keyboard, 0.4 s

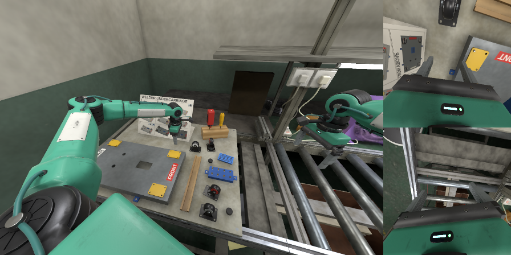R 451 374 339, 1 100 0, -8 0 100, 110. L -95 545 620, 0 100 1, -17 1 -99, 70. Base. Camera 638, 0 59 81, 100 0 0

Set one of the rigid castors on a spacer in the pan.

L> d90 f1 s2 q1
